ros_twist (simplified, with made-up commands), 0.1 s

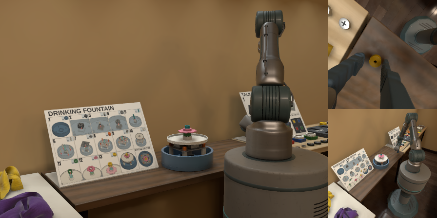R 314 -421 29, 0 0 -100, -17 98 1, 45. Base. Camera -619 1073 470, 73 -67 -14, -68 -74 -1

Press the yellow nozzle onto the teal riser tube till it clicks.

twist: {linear: {x: 0.003, y: -0.007, z: -0.041}, angular: {x: 0.00, y: 0.00, z: 0.00}}
gripper: {position: 0.045}
cmd_vel: {linear: {x: 0.000, y: 0.000}, angular: {z: 0.00}}
